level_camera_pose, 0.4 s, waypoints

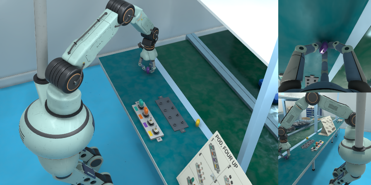R 71 1324 1599, 0 100 0, 100 0 9, 21, tips 0 -18 147, 15 9 147, -17 10 146. Base. Camera 1348, 1 69 73, 100 -1 0
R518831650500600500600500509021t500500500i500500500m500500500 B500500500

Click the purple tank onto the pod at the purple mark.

R518822646500600500599500511006t500507497i493495496m506496497
